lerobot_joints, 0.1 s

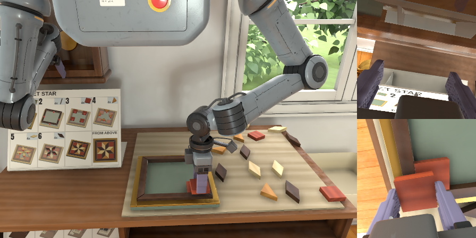R joints 7 45 -121 123 55 -71 -34, -33 -162 77, 0 0 -100, 100 4 0, 54. L joints -18 14 8 144 84 -105 -77, 335 380 323, 56 0 -83, 0 -100 0, 94. Torso joints 567. Base. Camera -678 -65 595, 90 -5 -42, -5 -100 0
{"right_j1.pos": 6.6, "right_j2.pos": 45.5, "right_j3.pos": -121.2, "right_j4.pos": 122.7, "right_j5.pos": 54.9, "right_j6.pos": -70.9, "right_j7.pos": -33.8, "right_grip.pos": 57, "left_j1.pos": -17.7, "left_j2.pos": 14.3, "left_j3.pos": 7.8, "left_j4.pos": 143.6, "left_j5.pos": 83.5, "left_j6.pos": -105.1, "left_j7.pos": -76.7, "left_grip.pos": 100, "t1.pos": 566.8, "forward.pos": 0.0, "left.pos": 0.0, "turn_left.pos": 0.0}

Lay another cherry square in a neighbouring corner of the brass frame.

{"right_j1.pos": 9.7, "right_j2.pos": 34.8, "right_j3.pos": -122.8, "right_j4.pos": 119.6, "right_j5.pos": 59.5, "right_j6.pos": -79.2, "right_j7.pos": -33.9, "right_grip.pos": 48, "left_j1.pos": -17.8, "left_j2.pos": 14.5, "left_j3.pos": 7.8, "left_j4.pos": 143.8, "left_j5.pos": 83.4, "left_j6.pos": -105.3, "left_j7.pos": -76.4, "left_grip.pos": 100, "t1.pos": 565.8, "forward.pos": -0.1, "left.pos": 0.0, "turn_left.pos": 0.0}
